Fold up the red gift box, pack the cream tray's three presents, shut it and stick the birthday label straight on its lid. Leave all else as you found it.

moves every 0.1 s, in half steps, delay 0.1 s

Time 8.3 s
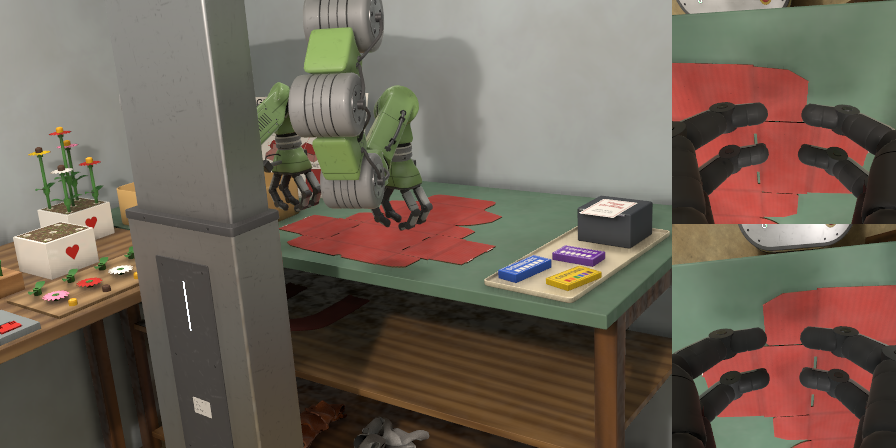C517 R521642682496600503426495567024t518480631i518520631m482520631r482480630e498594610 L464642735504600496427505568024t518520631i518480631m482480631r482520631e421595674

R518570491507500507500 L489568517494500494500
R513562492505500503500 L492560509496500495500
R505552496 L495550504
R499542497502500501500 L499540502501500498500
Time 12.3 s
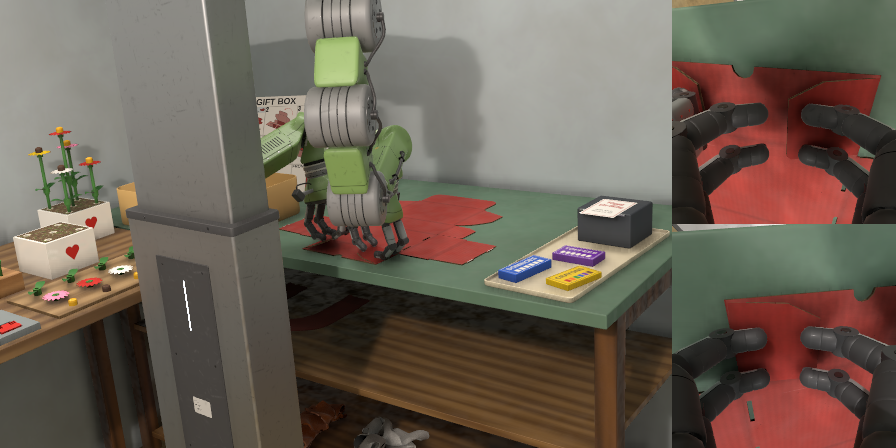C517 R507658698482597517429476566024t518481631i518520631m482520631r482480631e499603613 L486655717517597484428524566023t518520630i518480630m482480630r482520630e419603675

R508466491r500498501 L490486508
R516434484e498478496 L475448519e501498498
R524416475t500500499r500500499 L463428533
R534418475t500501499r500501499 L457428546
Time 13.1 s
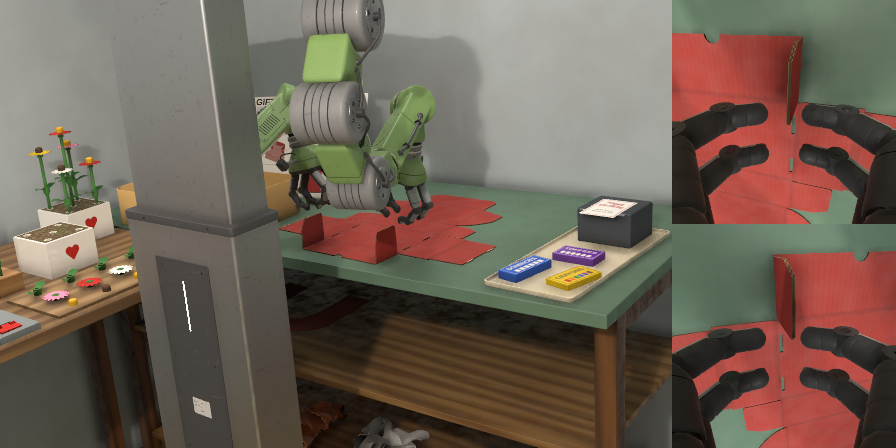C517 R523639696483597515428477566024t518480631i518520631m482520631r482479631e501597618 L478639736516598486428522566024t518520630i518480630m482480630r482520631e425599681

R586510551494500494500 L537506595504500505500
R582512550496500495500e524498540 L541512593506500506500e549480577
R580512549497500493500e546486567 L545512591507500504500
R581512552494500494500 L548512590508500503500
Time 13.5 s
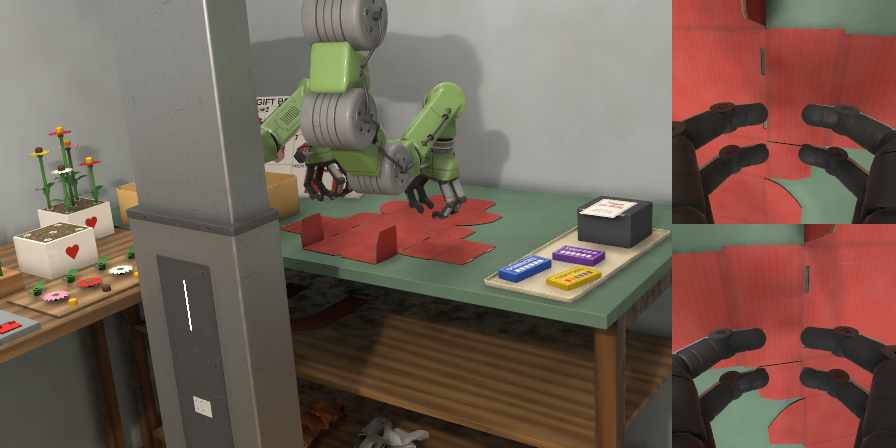C517 R542642707487598512427482567024t518480631i518520631m482520631r482479631e510595633 L486641757512598487427517567024t518520630i518480630m482480630r482520631e437596699

R582512553496500492500 L548514593507500504500
R576512552 L545512586507500504500
R546508531501500496500 L527506552
L509500516
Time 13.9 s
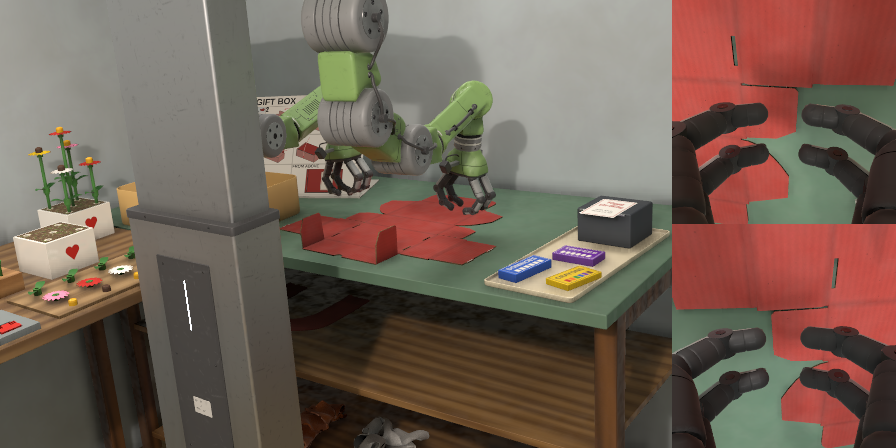C517 R560645719490599508427487567024t518480631i518520631m482520631r482479631e522591648 L496645776508599490427513567024t518520630i518480630m482480630r482520631e448591716

hold
hold
R498498499
hold
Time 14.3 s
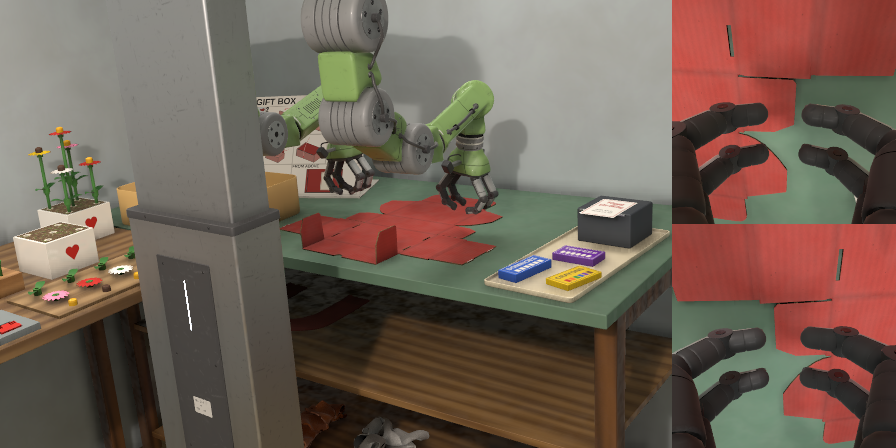C517 R560644718491599509427487567024t518480631i518520631m482520631r482479631e523590649 L497644777509599492427512567024t518520630i518480630m482480630r482520631e449590718

L502502501
L501502498
L499500497
hold
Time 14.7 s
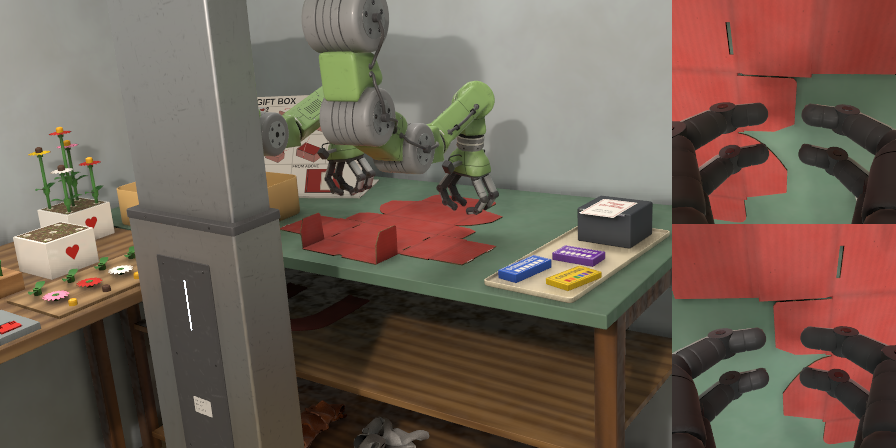C517 R560645719491599509427488567024t518480631i518520631m482520631r482479631e523590650 L497645777509599491427512567024t518520630i518480630m482480630r482520631e449590718

hold
hold
R500528500 L500526500
R500556500 L501554498
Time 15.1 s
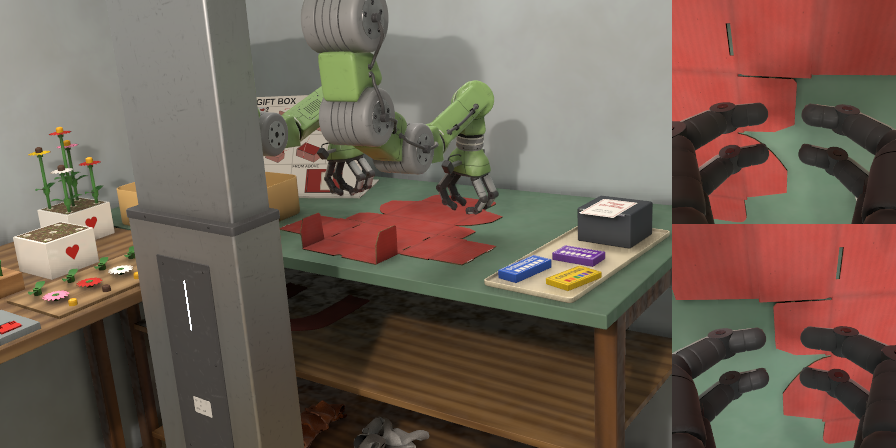C517 R560645719491599509427487567024t518480631i518520631m482520631r482479631e523590649 L497645777509599492427512567024t518520630i518480630m482480630r482520631e449590718

R500558500500502500500 L501558498
R498548499 L503548499
R498540499 L501542496
R496532499 L501532496
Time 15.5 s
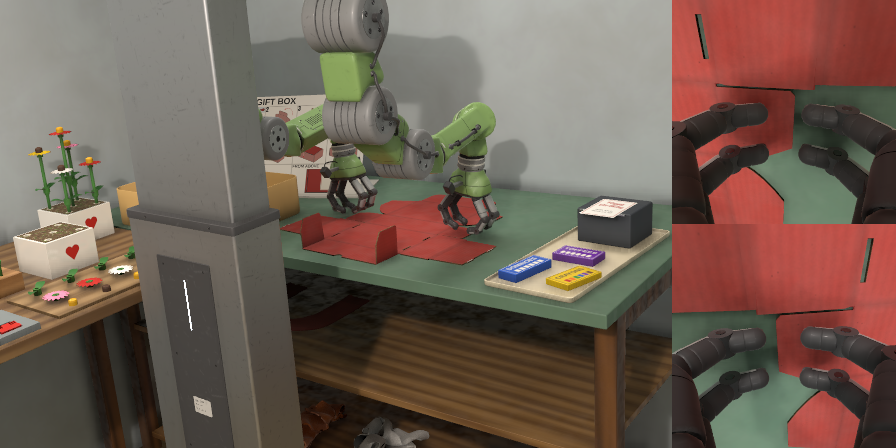C517 R560658719491599508427488567024t518480631i518520631m482520631r482479631e523593650 L498658777508599491427512567024t518520630i518480630m482480630r482520631e449593718

R497518498 L501516496
R496508499
R489506505 L508508488
R484506509 L514508483t500501501r500501501
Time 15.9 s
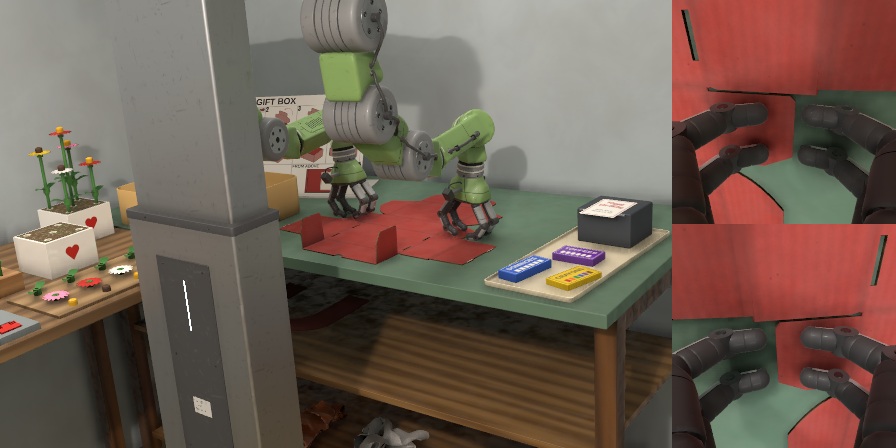C517 R560660720492599509427488567024t518480630i518520631m482520631r482480630e523594650 L498660777509599492427512567023t518520630i518480630m482480630r482519630e450593718

R488504507t500499502r500500501 L510506485
R493500503 L502502489t500501502
R494494501r500500501 L501496491r500500501
R496488499t500501501 L501488491t500499501r500499501
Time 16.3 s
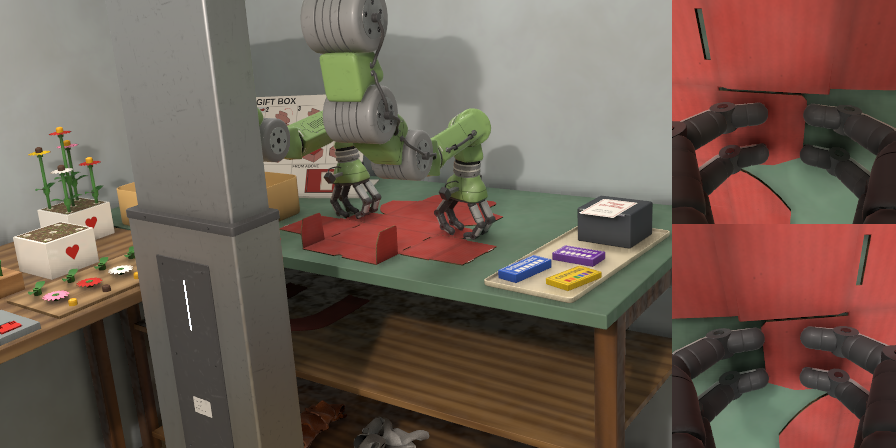C517 R558660721492599508427488567026t518478631i518520631m482520631r482479631e522594651 L500660776509599492427511567025t518522631i518480630m482480630r482522631e450593717

R494480501501500503500t500502500 L503482492497500498500
R493474503502500504500t500503499r500502499 L503474492498500496500t500497500r500497500
R489470505505500503500t500504499r500503499 L507470490498500496500t500496499
R486466507505500503500t500505498r500504499 L509468487496500495500t500495498r500496498
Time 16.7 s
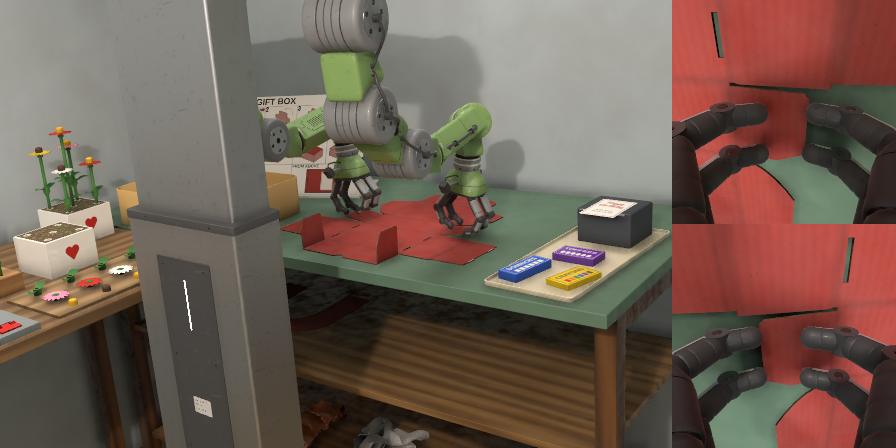C517 R558656722490599509427486567027t518477633i518520631m482520631r482478632e522593651 L500656775510599491427513567027t518523633i518480630m482480630r482523633e450593717

R482464512504500505500 L515466481t500494497r500494497
R477468516t500507497r500505498 L520468477495500497500t500493497
R474472521504500505500r500506498 L525474474493500496500t500493497r500493497
R470478523t500508497r500505498 L526480472493500496500t500493498
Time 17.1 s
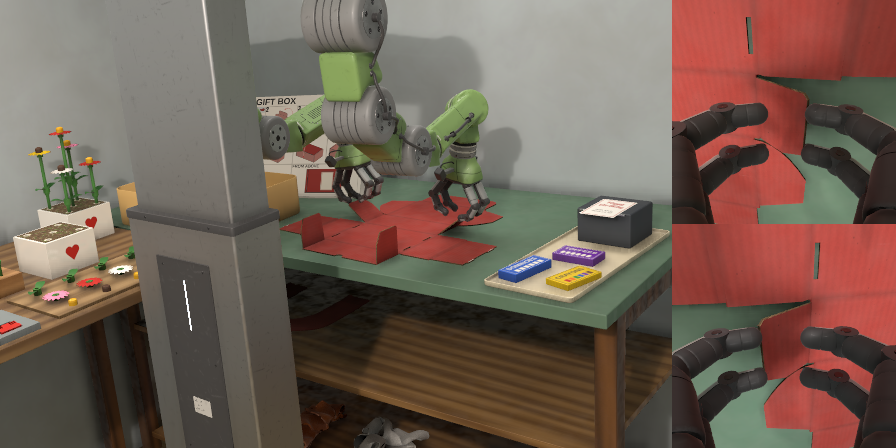C517 R555648724488599512427483567027t518477631i518520631m482520631r482479631e522592651 L503648772512599490427516567025t518522631i518480630m482480630r482522631e450592716

R469484525504500505500r500504499 L530486470493500496500
R469488525503500507500 L530490470495500497500
R469492525504500505500r500498502 L528494469495500497500
R469498525504500505500t500500502 L527498470495500497500t500502502r500502502
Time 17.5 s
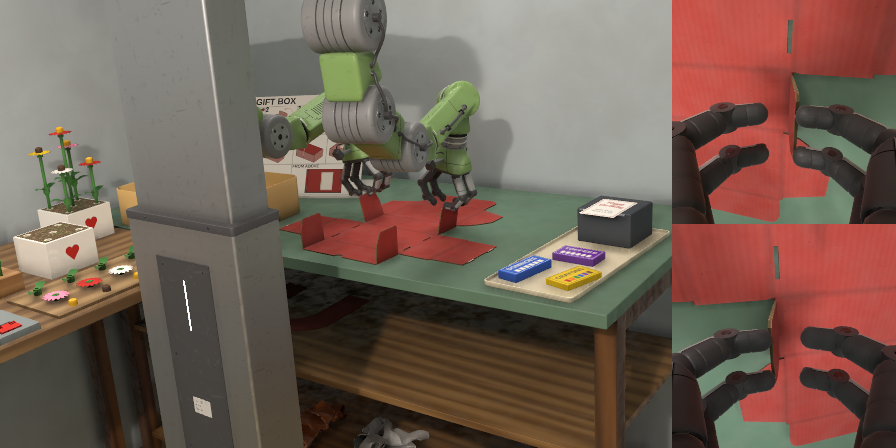C517 R549644730485598514428479566019t518485628i518520631m482520631r482485628e521590654 L509644767515598487428520566019t518515628i518480630m482480630r482515628e452591715

R465506527504500505500t500498502r500496503 L520500477t500503503r500504503
R464516529t500497503r500495504 L510502485t500504503r500505503
R464530529502500501500t500495503r500494504 L504502491t500504503r500505503
R468540526t500494503 L503504492t500505503r500505503
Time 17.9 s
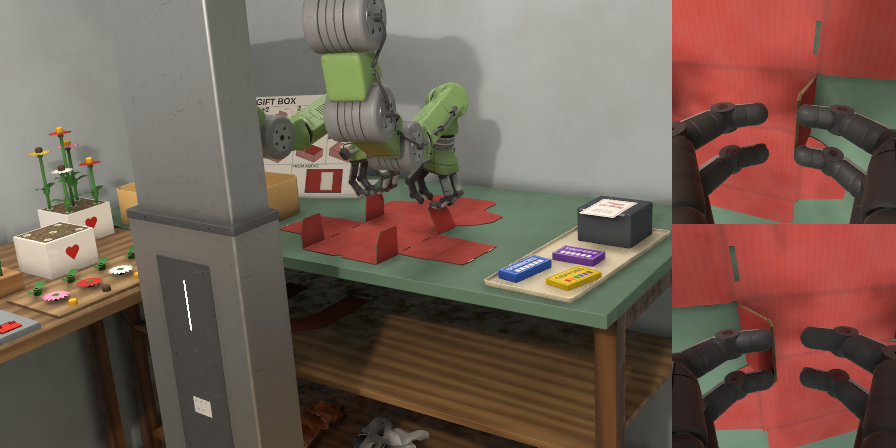C517 R542646736483597516428477566020t518484629i518520631m482520631r482482630e520590656 L513643763516598485428522566020t518516629i518480630m482480630r482517629e453591714

R473540523r500499500 L503504492t500505503r500506503
R480540515502500501500r500500499 L503506492t500505503r500506503
R486536510 L503506492t500505503r500506503
R493530503t500500499r500500499 L504508491t500505503r500506503
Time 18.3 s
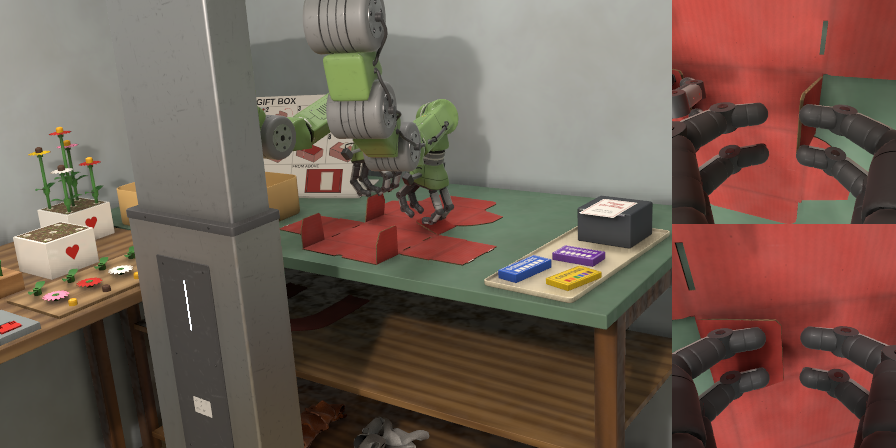C517 R536655741482597516428476566025t518479631i518520631m482520631r482480631e518591659 L514643762516598485428522566022t518518630i518480630m482480630r482518630e454591714

R507516493 L508514488497500498500t500505503r500506504
R517508482 L510520485
R527506475r500499501 L516534480
R530502470t500499502 L527534475499500497500r500499499
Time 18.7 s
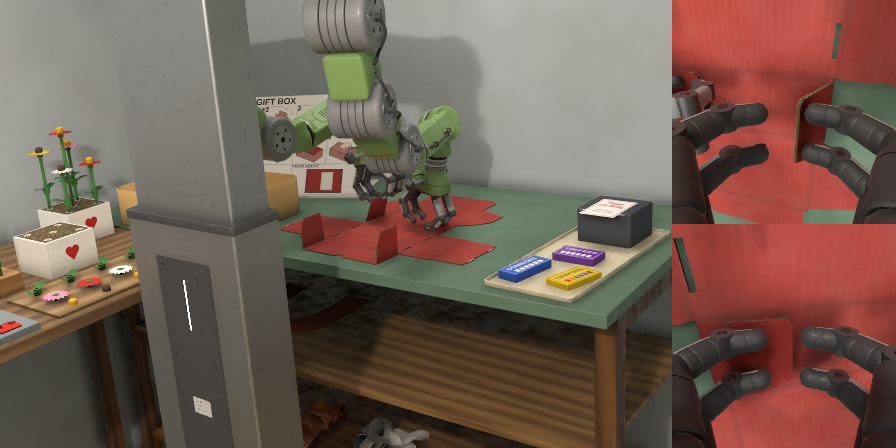C517 R539658739482597516428476566023t518481629i518520631m482520631r482481629e519592659 L516646760517597484428523566027t518523632i518480630m482480630r482524633e454592713

R520500477r500498502 L527538475t500499500r500497498
Rt500499502r500498502 L519540479t500497498r500496497
L512536486
R499494497 L503524492t500497498r500498499
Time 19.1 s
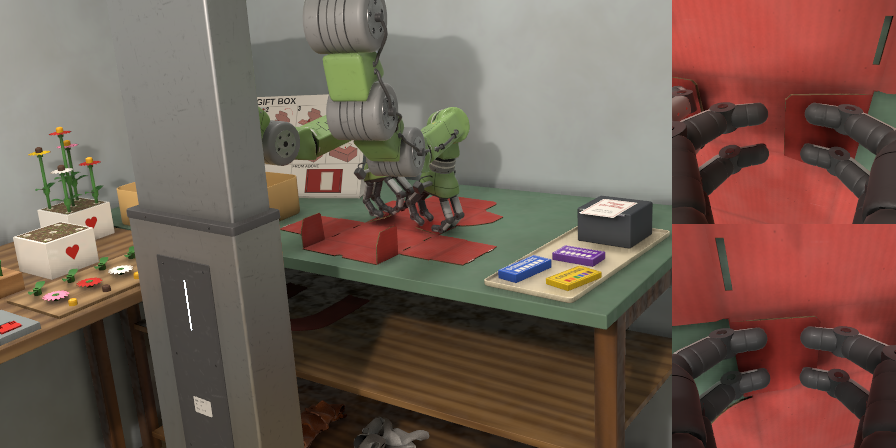C517 R542658736482597517428476566024t518481631i518520631m482520631r482480631e520593656 L521655755517597484428524566025t518522632i518480630m482480630r482521631e455594711

R506466492 L490484508t500498499
R516434484t500499500 L475448519
R524416475r500500499 L460428534
R521418469498500499500t500500499 L453428538502500501500
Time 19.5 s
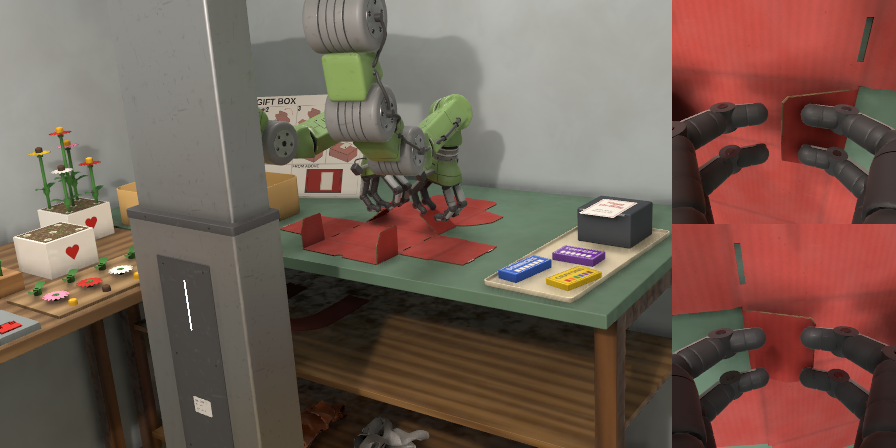C517 R545648734482597517429476566025t518480631i518520631m482520631r482479632e520592655 L518650758518597484428524566023t518519630i518480630m482480630r482520630e455594711

R478446461493500493500 L463448533509500511500t500501500
R431480456487500487500 L474470524517500521500
R415510457486500485500 L479480520520500523500
R420530461486500485500e455510470 L483482518519500522500e510494500
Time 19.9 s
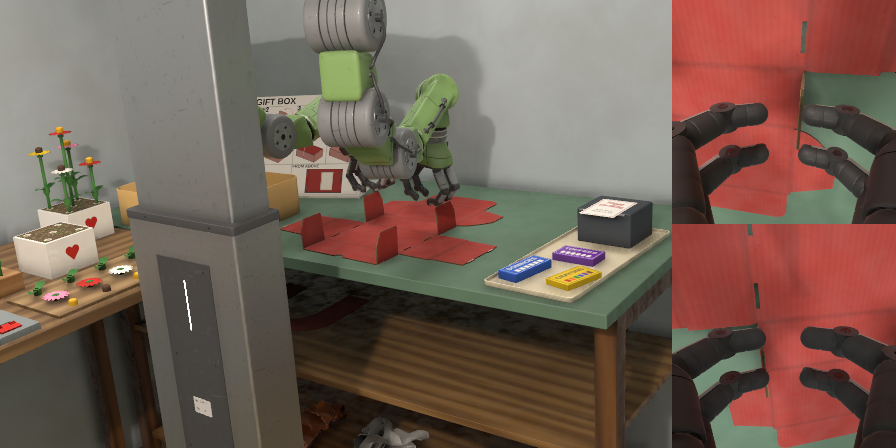C517 R537640725489599511427484567024t518480631i518520631m482520631r482480631e516592649 L511640765509599493427511567024t518520630i518480630m482480630r482520630e454591713

R431552466484500484500 L491488510512500515500
R444564472486500485500 L498494503
R468544483491500492500
R488514492 L498500499
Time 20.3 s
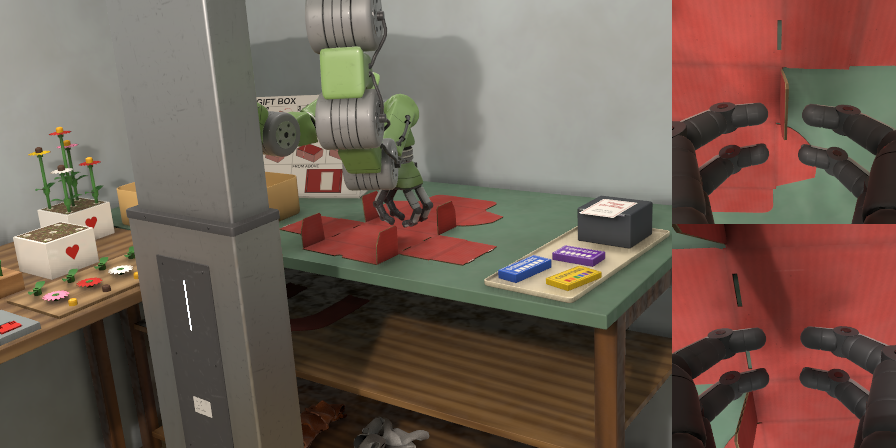C517 R524651718500600501427499568024t518480631i518520631m482520631r482480631e507596643 L509638768500600500426500567024t518520630i518480630m482480630r482520630e456590713

hold
hold
hold
hold
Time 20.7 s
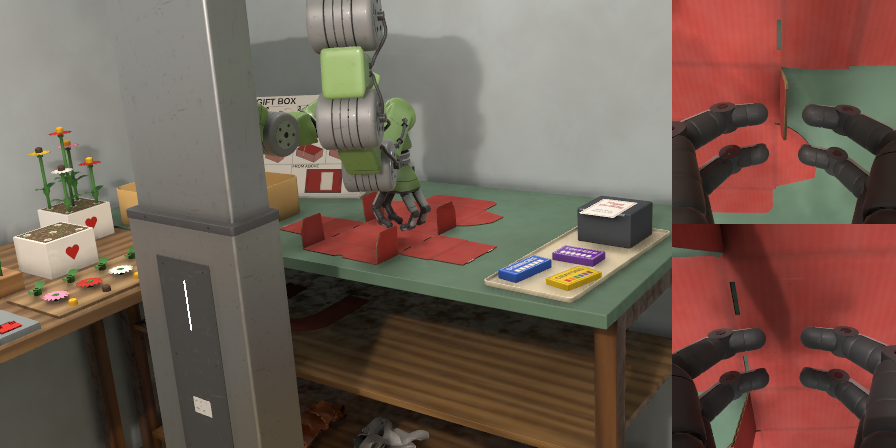C517 R523652718500600500427500568024t518480631i518520631m482520631r482480631e506596643 L509639768500600500426500567024t518520630i518480630m482480630r482520630e456590713

L499498497
R499498497 L498496496
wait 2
R498498499
hold
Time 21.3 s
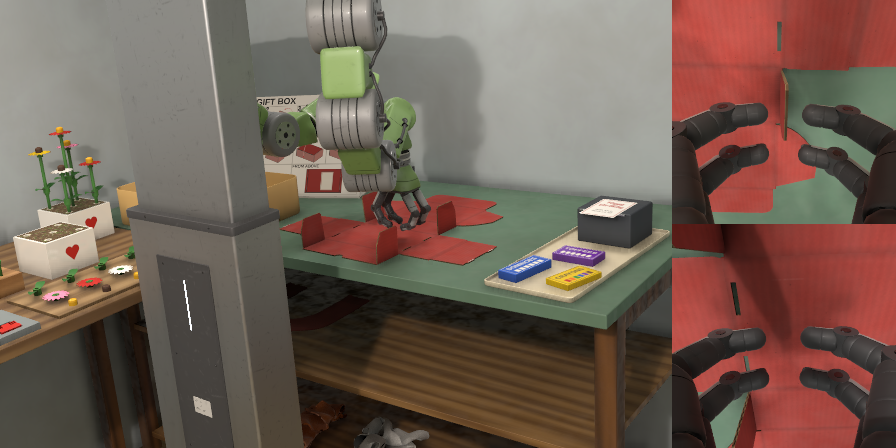C517 R523651718500600500427500568024t518480631i518520631m482520631r482480631e506596643 L508638767500600500426500567024t518520630i518480630m482480630r482520630e456590713

R499502497 L498510499t500499500i500501500m500501500r500499500
R501506496 L499532497t500497499i500505498m500505498r500495498
R502506494 L499550497t500496500i500504500m500504500r500496500
L501556496t500498500i500503499m500503499r500497499
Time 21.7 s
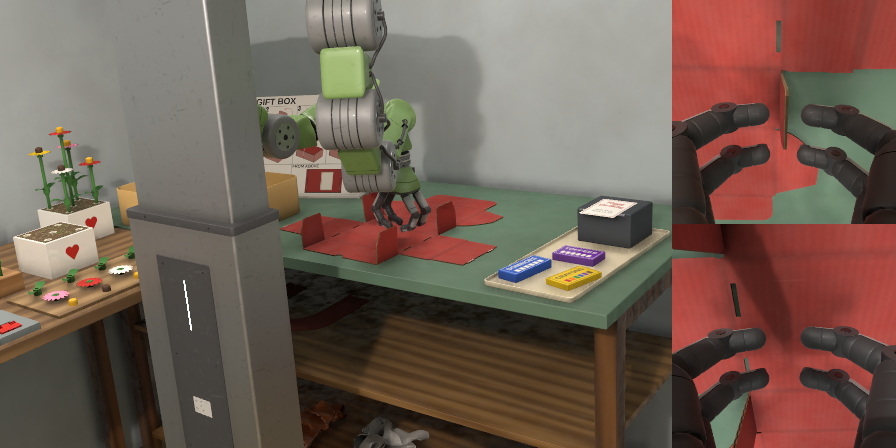C517 R523652718500600500427500568024t518480631i518520631m482520631r482480631e506596643 L508643767500600499426500567020t518519630i518483630m482483630r482518630e456591712

R499500497 L499544497t500500501i500500501m500500501r500500501
L499520497t500501500i500501500m500501500r500498500
Lt500496498i500507497m500507497r500493497
Lt500499500i500501500m500501500r500499500
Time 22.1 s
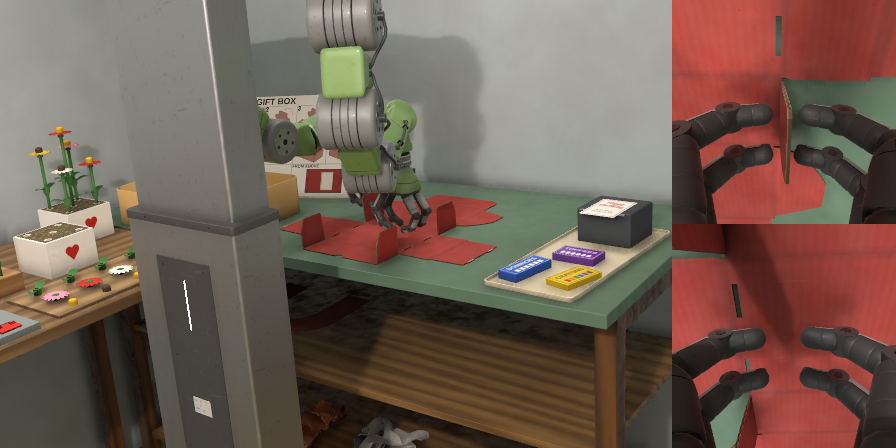C517 R524653717500600500427500568024t518480631i518520631m482520631r482480631e506597642 L509651767500600500426500567017t518518630i518484630m482484630r482516630e455593712

Lt500497499i500504499m500504499r500497499
Lt500497501i500501502m500501502r500499502
Lt500496501i500503502m500503502r500497502
Lt500496502i500503502m500503502r500497502
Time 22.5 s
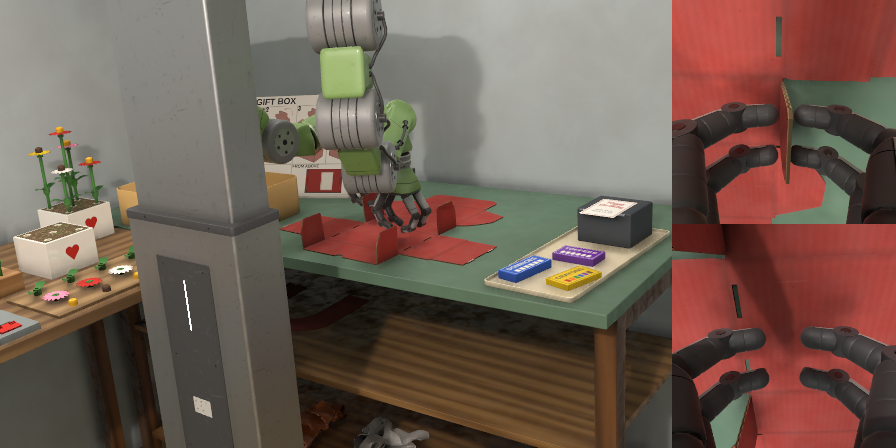C517 R523653717500600500427500568024t518480631i518520631m482520631r482480631e506597642 L509651767500600500426500567009t518514630i518488629m482488629r482512629e455593712

Lt500496501i500504501m500504501r500496501
Lt500496500i500505500m500505500r500495500
Lt500495500i500505500m500505500r500494500
Lt500496500i500501500m500501500r500499500
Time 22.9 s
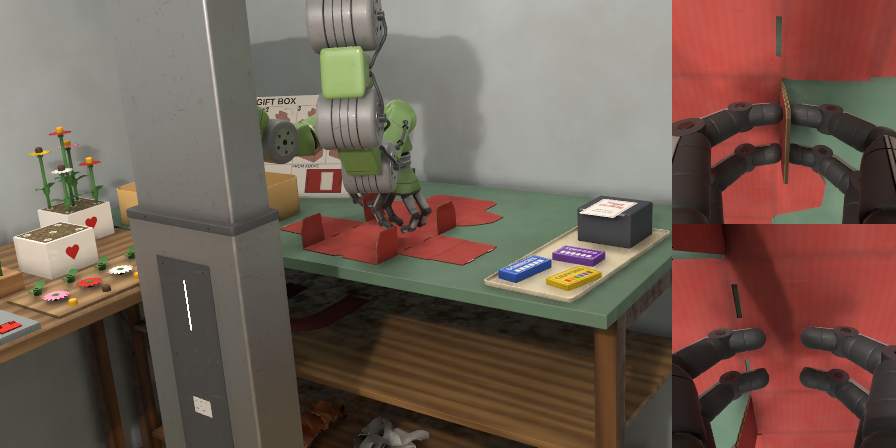C517 R523653717500600500427500568024t518480631i518520631m482520631r482480631e506597642 L509651767500600500426500567001t518509631i518492631m482492631r482509631e455593712

Lt500499498i500504497m500504497r500496497
Lt500496495i500510493m500510493r500490493
Lt500493494i500515490m500515490r500485490
Lt500492495
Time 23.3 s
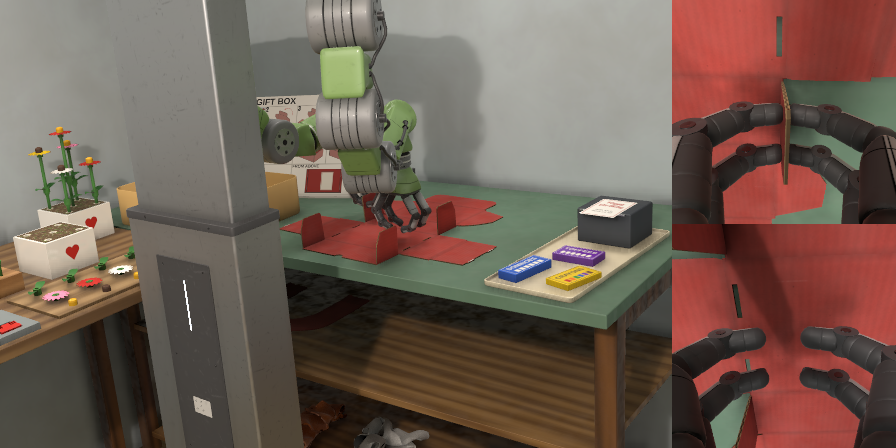C517 R524653717500600500427500568024t518480631i518520631m482520631r482480631e506597642 L509651767500600500426500567000t518508630i518493630m482493630r482508630e455593712

hold
hold
R502500497 L502498497
R511500495 L509498494
R520498492 L518498491
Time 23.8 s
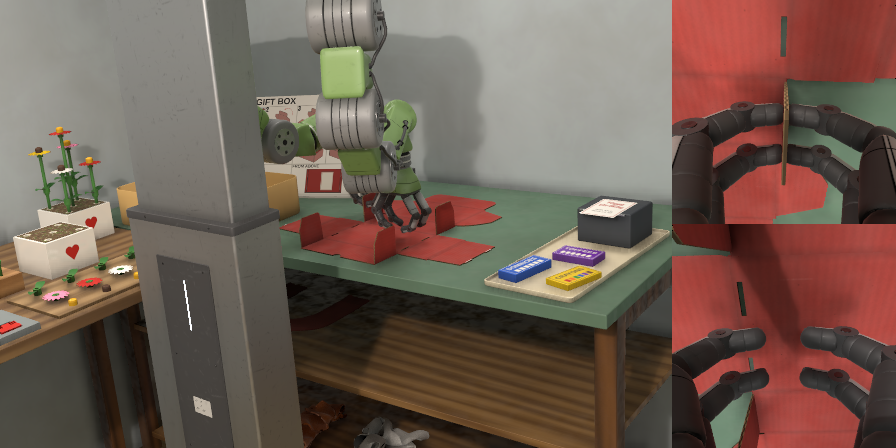C517 R524653717500600500427500568024t518480631i518520631m482520631r482480631e506597642 L509651767500600500426500567000t518507630i518493630m482493630r482507630e455593712

R528498487 L527498489
R531500487 L529498489
R524498490 L524498490
R514508493 L516498491t500496498i500508496m500508496r500492496
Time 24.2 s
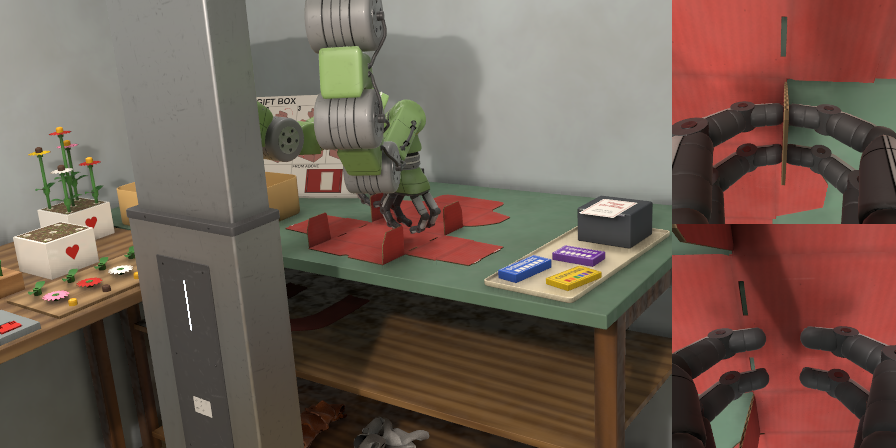C517 R529653715500600500427500568024t518480631i518520631m482520631r482480631e508597641 L514651765500600500426500568000t518507630i518493630m482493630r482507630e458592712

R505528496 Lt500499500i500501500m500501500r500499500
R501540498 L499494497t500501500i500499500m500499500r500501500
R498540499 L498482499t500502500i500498500m500498500r500502500
R498530499 L498462499t500502499i500498499m500498499r500502499
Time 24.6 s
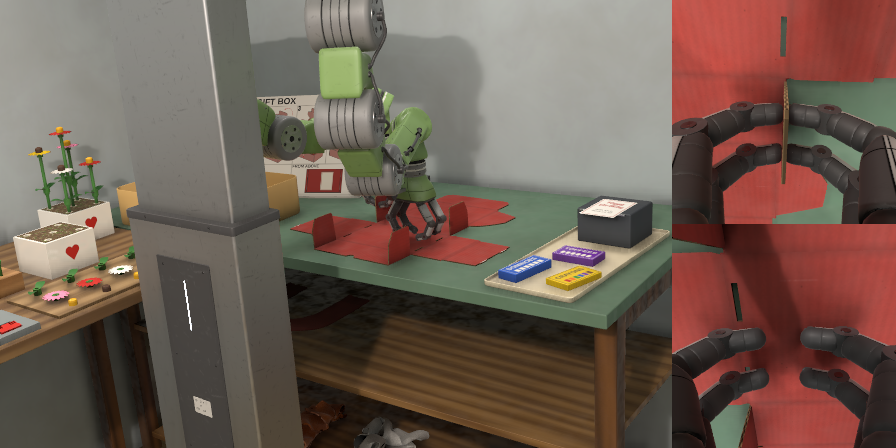C517 R531658715500600500427500568024t518480631i518520631m482520631r482480631e508598641 L516651764500600500426500568000t518508630i518492631m482492631r482508631e459592712

R499516497r500500501 L498438499t500503499i500498499m500498499r500502499
L479442503500502500500t500508500i500492500m500492500r500508500
L437474511497504498500t500509501i500489500m500489500r500510500
Rt500500502i500501502m500501502 L405502513493506496500
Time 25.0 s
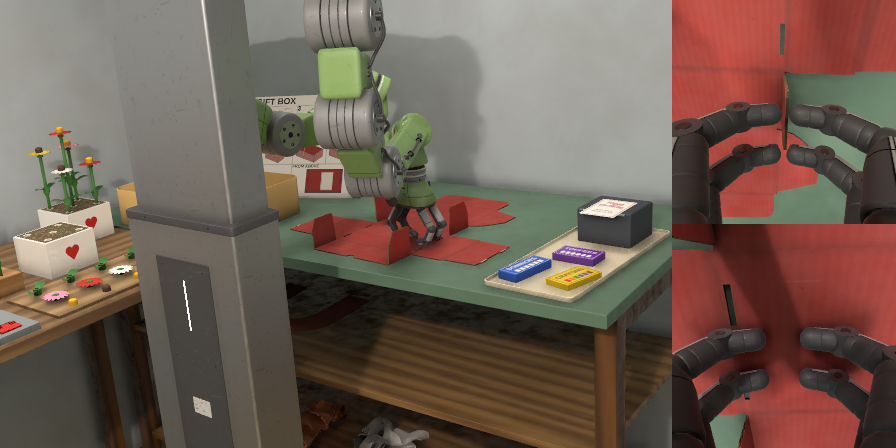C517 R531660715500600501427500568024t518480629i518520629m482520630r482480629e508598641 L514640764501600500427500568007t518512630i518489630m482489630r482511630e459590712

Rr500500502 L392510514493508496500
L392510514493510496500m500498500
Rt500500502r500500502 L393512515493508496500t500501500
Ri500501502r500500502 L393512515495508497500
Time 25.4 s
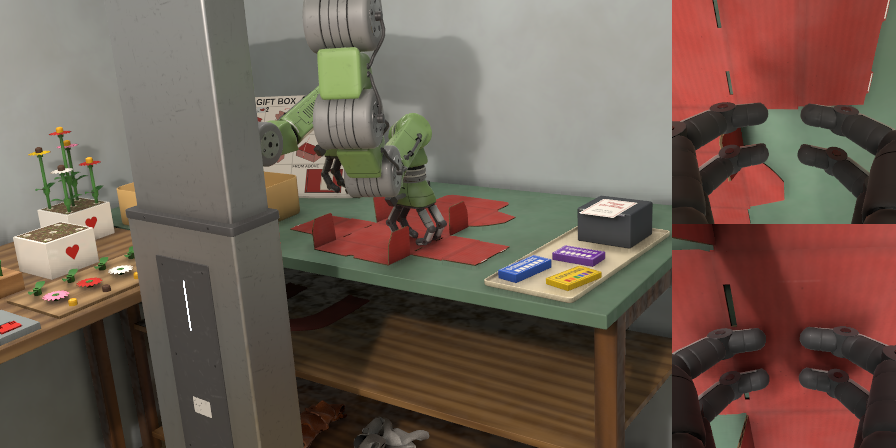C517 R531660715500600501427500568024t519480630i518520630m482520630r482480630e508598641 L492641767505600496431507572023t518519631i518480630m482480630r482520630e445594709

Rt500500502 L395510513495508497500
Rt500500503i500501503 L414508509495506497500
Rm500501502r500500503e499506497 L458506505e483488496
hold
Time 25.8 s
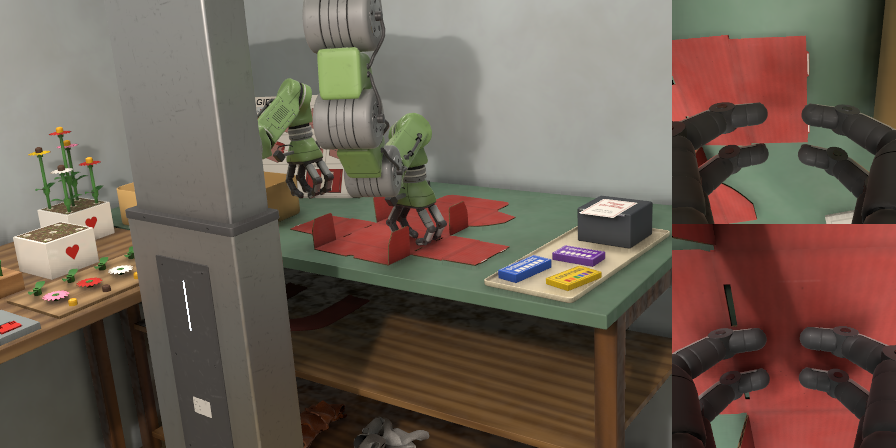C517 R531660715500600501427500568024t519480630i518520630m482520630r482480630e508598641 L470643770509599491435512575024t518520631i518480630m482480630r482520630e436596706

Ri500502502m500502502 L503500499
Ri500502502
L501512503499502502500
L498542506
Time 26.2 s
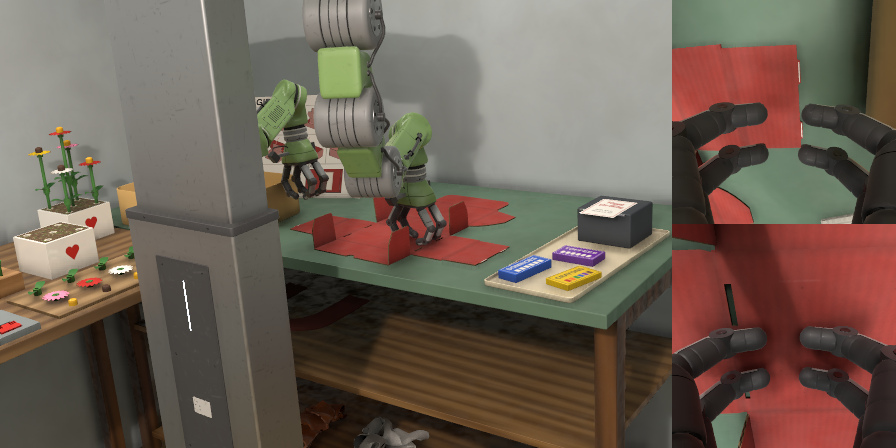C517 R531660715500600501427500568023t519481631i518520631m482520631r482480631e508599641 L469643770508599491435512575024t518520631i518480630m482480630r482520630e435594706

L499560509
Ri500502502 L500560507502502501500
Rt500499502 L499550504
Rm500502501r500499501 L502542501500500500500
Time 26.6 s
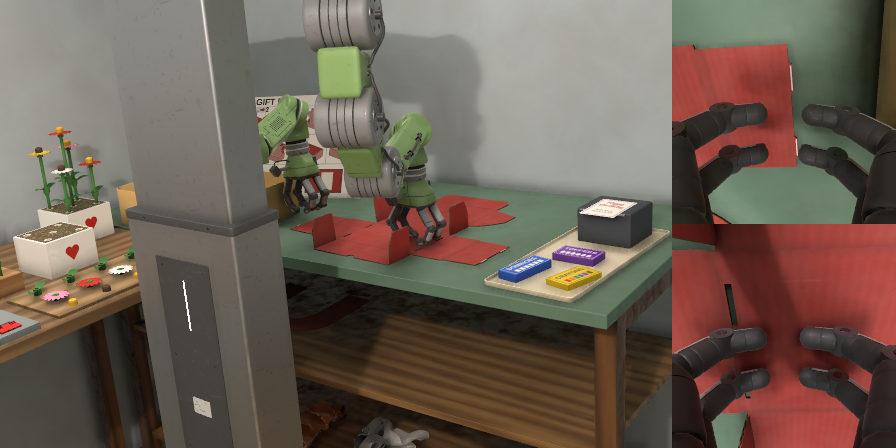C517 R531660715500600501427500568023t519481631i518520631m482520631r482480631e508599641 L469654772507599490436512576024t518520631i518480630m482480630r482520630e435597707

L502530501
L500516500
Rt499498502 L503506495r500501501
L511506488
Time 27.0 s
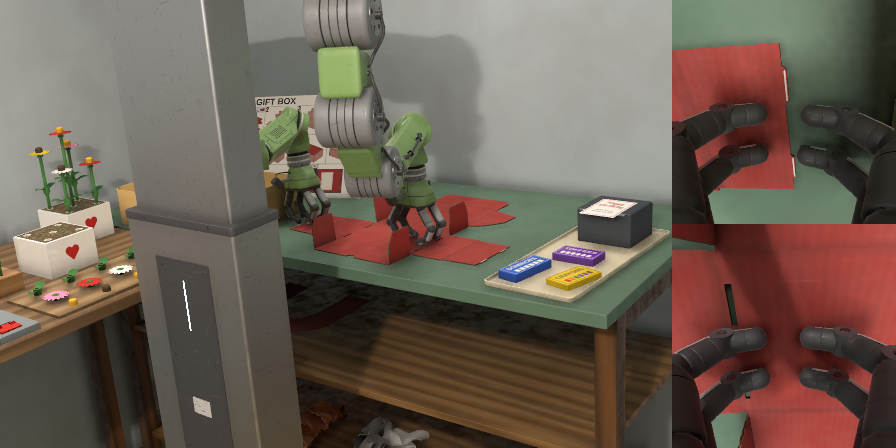C517 R531660715500600501427500568023t519481631i518520631m482520631r482480631e508599641 L469660772507599491436512576023t518519630i518480630m482480630r482519629e435598707

Ri500503502r500498501 L515504486
Rt500498502m500503501 L511502488
L506498492501502498500t500501502r500501502
L504492493506502492500
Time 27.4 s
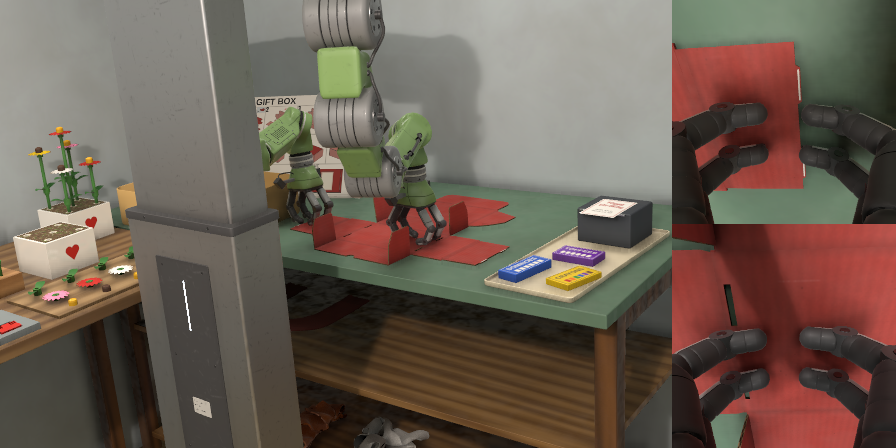C517 R531660715500600500427500568023t518480630i518519630m482519630r482480630e508599641 L470660770507599491436511576024t518520630i518480630m482480630r482521630e436599706

Rr500499502 L503486495509502487500t500500501
Rm500503502 L505480496512502486500t500500499r500497499
Ri500504503 L506478494512504486500r500495498
L507478493509504487500r500494498
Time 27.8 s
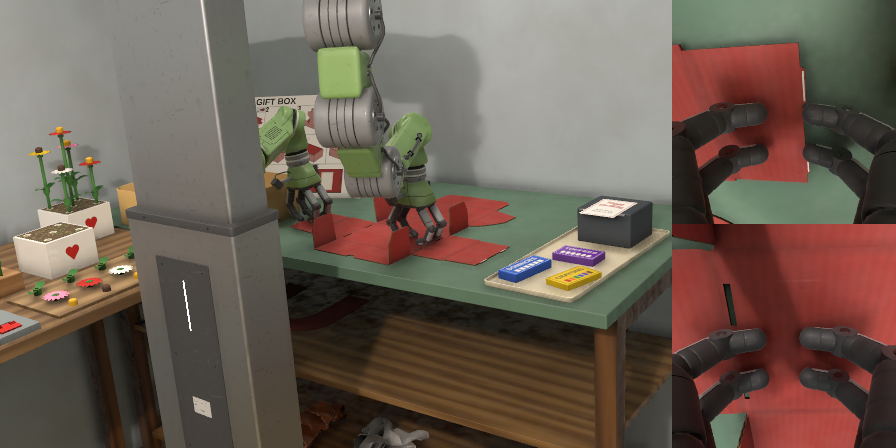C517 R531660715500600500427500568023t518480630i518519630m482520630r482480630e508599641 L471657770515599497438511578024t518520631i518480630m482480630r482524633e433600701

L509482494507500490500r500493497
Rt501498503 L509484494506490492500t500499500r500492497
L509486494504482491500r500491496
Ri500505503 L509488494504480491500i500502500m500502500r500494497
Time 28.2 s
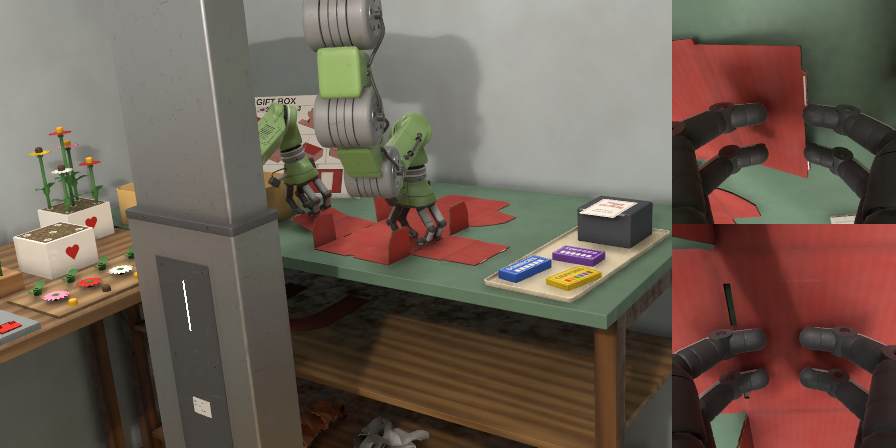C517 R531660715500600501427500568023t518480630i518519630m482520630r482480630e508599641 L472653769523597504437512577025t518521630i518480630m482480630r482524632e431601696

Rr500499502 L513482492501480491500t500496498i500505498m500505498r500494497
L515472488496482492500t500498499i500500501m500500501r500501500
L519462486490486491500i500499500r500502501
Rt500497503 L520456485486490493500t500497499i500497501m500497501
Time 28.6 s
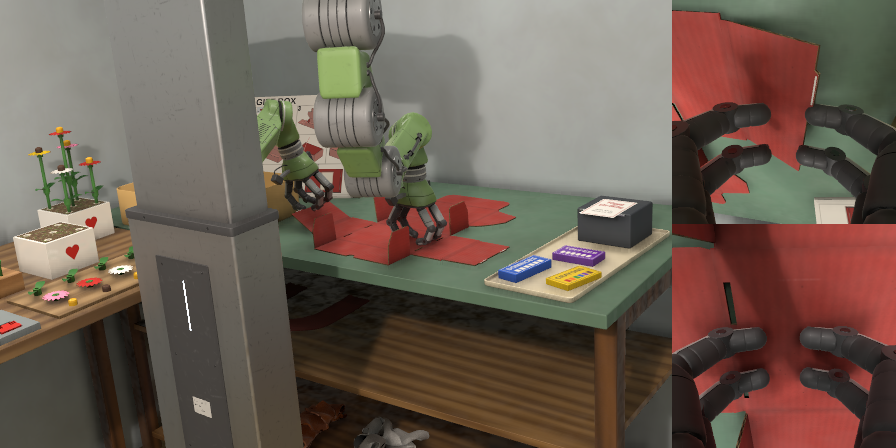C517 R532660715500600501426500568023t519480630i518520630m482520630r482480631e508599641 L474648769528596509427515567024t518522631i518483630m482483629r482518629e429602693

Rm500502502 L524448482485494494500t500495499
Ri500505503 L530444477481498497500
L538442468478504497500
Rt499497503 L548442458477508499500t500497500
